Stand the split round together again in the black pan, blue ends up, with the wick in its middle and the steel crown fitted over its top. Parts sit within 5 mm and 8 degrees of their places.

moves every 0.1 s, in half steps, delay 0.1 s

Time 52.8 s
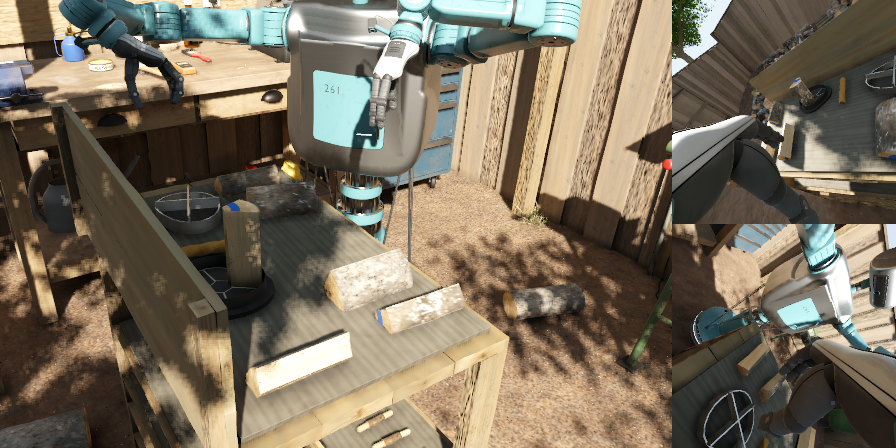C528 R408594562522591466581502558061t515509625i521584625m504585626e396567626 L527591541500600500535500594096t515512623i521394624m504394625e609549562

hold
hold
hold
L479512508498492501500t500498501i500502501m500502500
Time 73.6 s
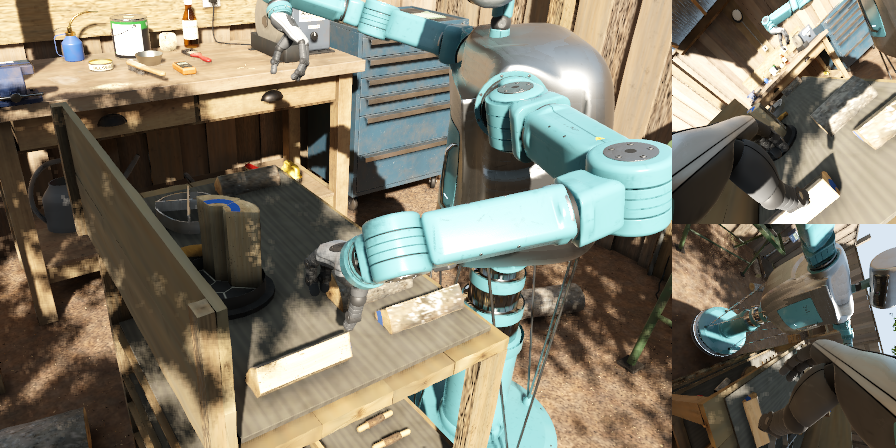C528 R471594626473591469579502438061t515509625i521584625m504585626e528567656 L505628426489598517553521418060t515491625i521416626m504416625e587570411

hold
hold
hold
L498514501
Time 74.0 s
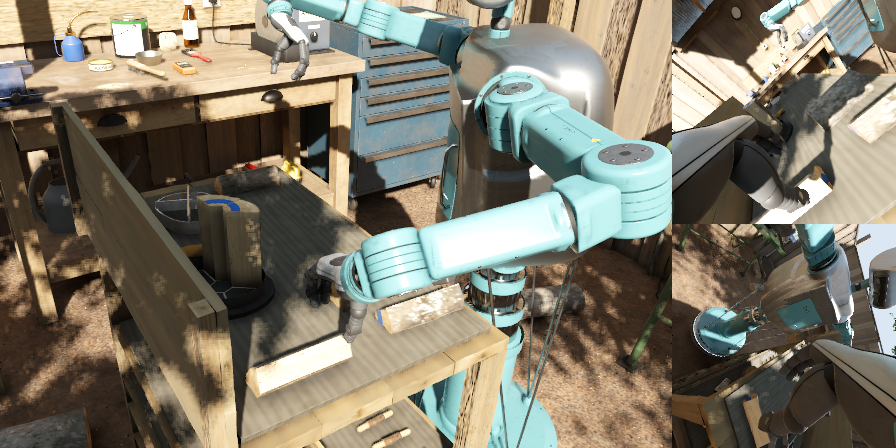C528 R470594627473591469579502438061t515509625i521584625m504585626e528567656 L505629426489598517553520418060t515491625i521416626m504416625e587570411

L497528502
L497542502
L497552502
L496554505
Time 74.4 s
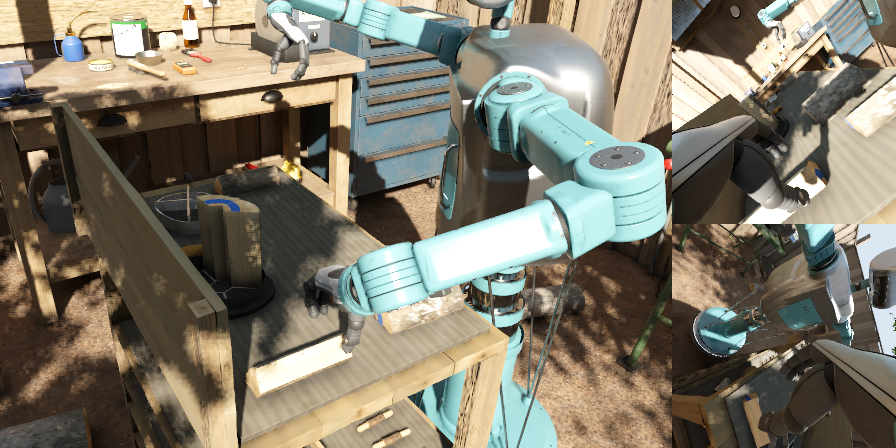C528 R470594626473591469579502438061t515509625i521584625m504585626e528567656 L504636427489598517553520418060t515491625i521416626m504416625e585571410

L496550505t500497500i500502500m500502500
L498540504t500496500m500501500
L500528503t500492500i500504500m500503500
L500514500t500499500i500501500m500501500
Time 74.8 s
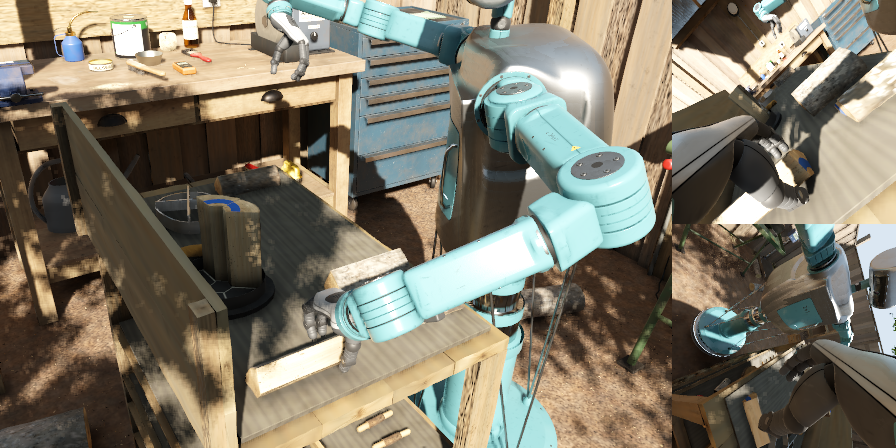C528 R470594626473591469579502438061t515509625i521584625m504585626e528567656 L503645428489598517553520418056t515488625i521417626m504417626e581572410

hold
L500500500
Lt500498500i500503500m500503500
Lt500496500i500505500m500505500
Lm500505500
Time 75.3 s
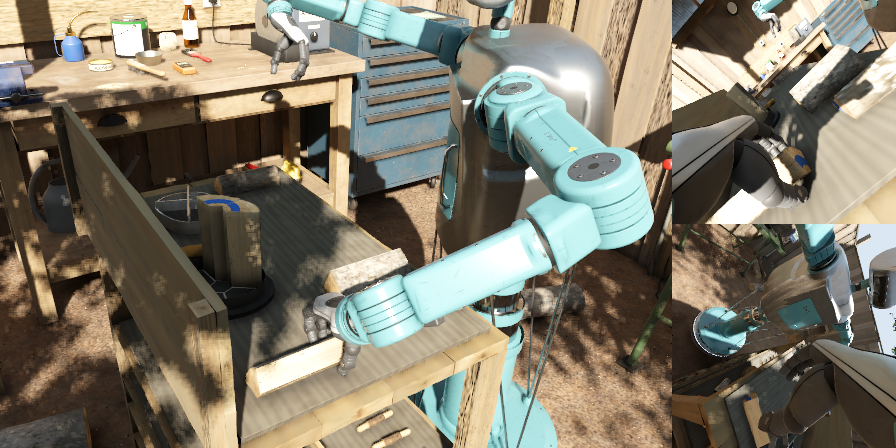C528 R470594626473591469579502438061t515509625i521584625m504585626e528567656 L503647428489598517553520418052t515486625i521420626m504420626e580573410

Lt500496500i500505500m500505500
Lt500496500i500505500m500505500
Lt500496500i500506500m500505500
Lt500499500i500501500m500501500
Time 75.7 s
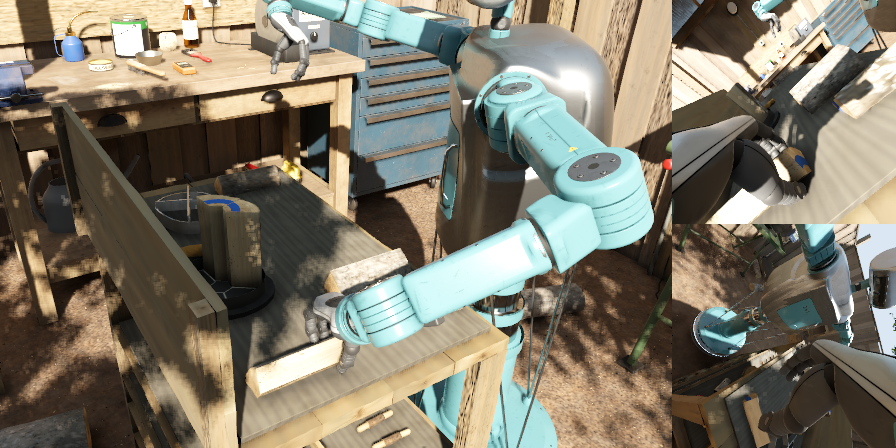C528 R470594626473591469579502438061t515509625i521584625m504585626e528567656 L503647428489598517553520418043t515483625i521425626m504425626e580573410

Lt500494499i500503499m500501499
Lt500489498i500506499m500502499
Lt501487497i500508498m500504498
Lm500504499
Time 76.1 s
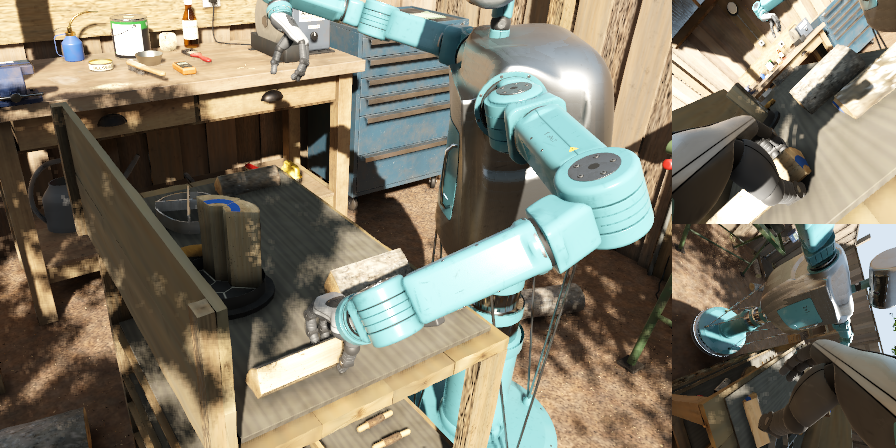C528 R470594626473591469579502438061t515509625i521584625m504585626e528567656 L503647428489598517553520418041t516481625i521426625m504425625e580573410

Lt500488498i500509498m500506499
hold
Lm500505499
hold
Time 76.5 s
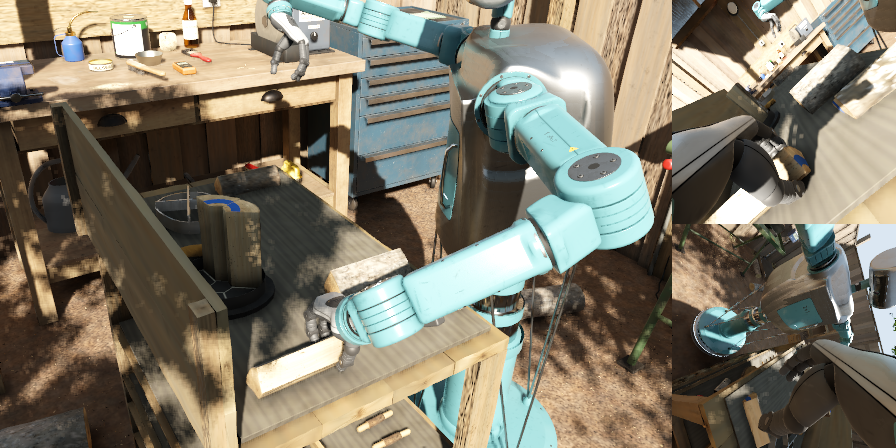C528 R470594626473591469579502438061t515509625i521584625m504585626e528567656 L503647428489598517553520418038t516480624i521427625m504427625e580573410

hold
L504466502498496501500
L508434504498492504500
L510430503497490502500
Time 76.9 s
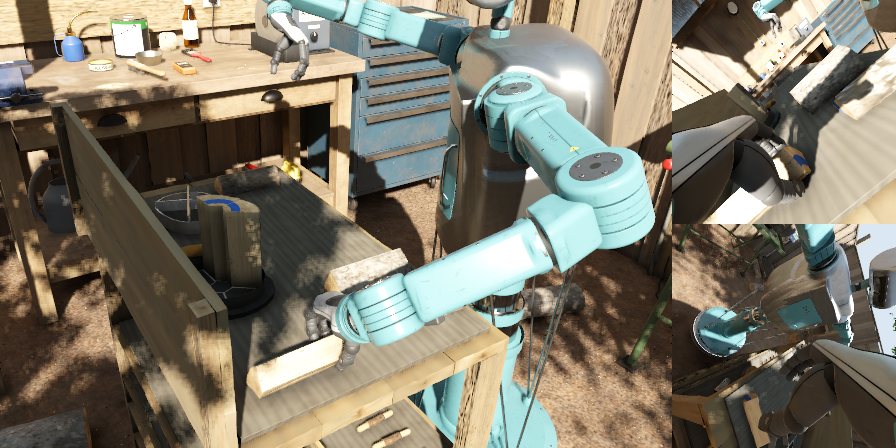C528 R470594626473591469579502438061t515509625i521584625m504585626e528567656 L503644428489598517554520418037t515480624i521427625m504427625e582572410

L503444500497490502500
L493454497496490501500
L489458495496492501500
L487460492496492501500
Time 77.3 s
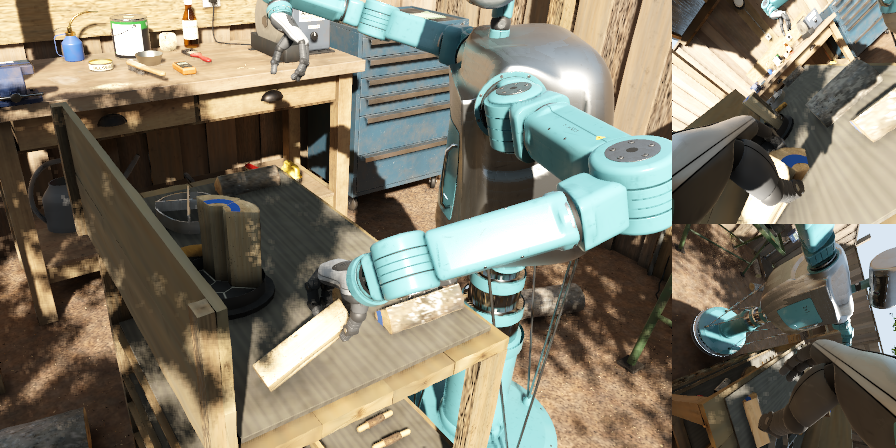C528 R470594626473591469579502438061t515509625i521584625m504585626e528567656 L504632428486598513559519422036t515479624i521428625m504428625e589569411

L482462488496492501500
L475466486494492499500
L471468483494492499500
L467472481492492499500t502488498i499509499m500503499
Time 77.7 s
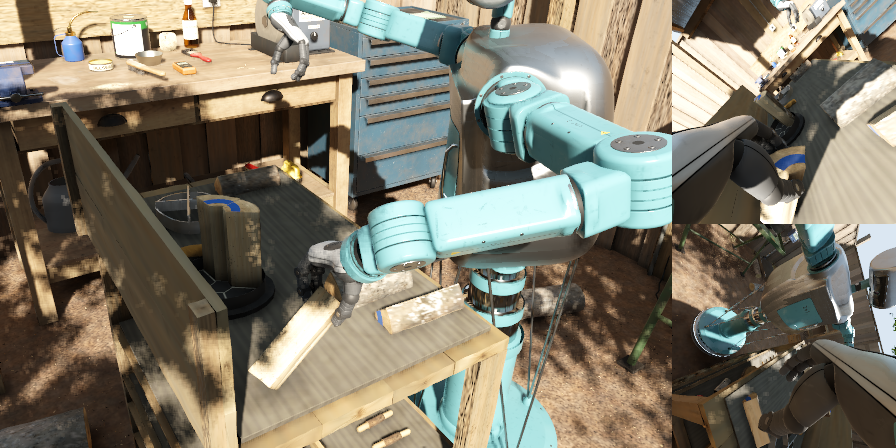C528 R470594626473591469579502438061t515509625i521584625m504585626e528567656 L500624425485599509564516425035t515479624i521428625m504429625e589567411

L465474481492494499500
L462478478492494499500
L461484476492494499500
L458488475492496499500
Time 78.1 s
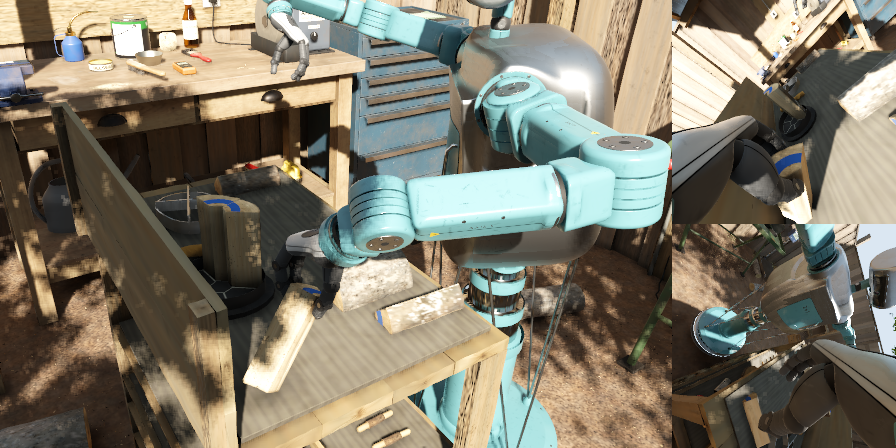C528 R470594626473591469579502438061t515509625i521584625m504585626e528567656 L493619421486599503568511427035t516478624i521428625m504429625e583567410

L457490474492496499500
L457494474489496498500
L457498474489498498500
L458502475489498498500
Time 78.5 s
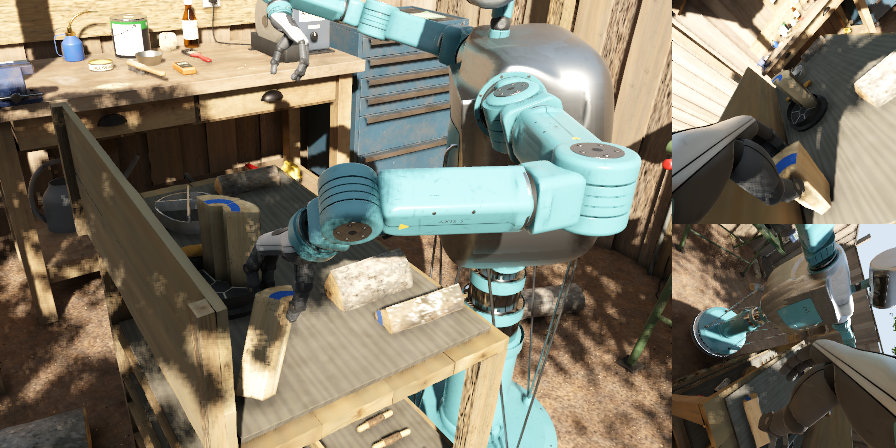C528 R470594626473591469579502438061t515509625i521584625m504585626e528567656 L485617415488599496570506429035t516479624i521428625m504429625e575570410

L460504477490498497500
L472496485500500493500
L487486492509500489500
L497478495512500486500
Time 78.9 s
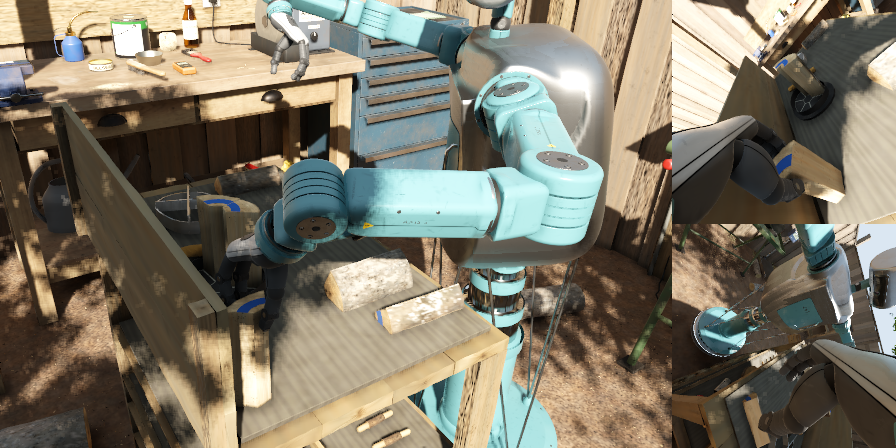C528 R470594626473591469579502438061t515509625i521584625m504585626e528567656 L477617411492599492571500429035t516479624i521428625m504429625e565573410

L499478498511500488500
L500484500507500493500t500489498m500503500
L500494500
hold
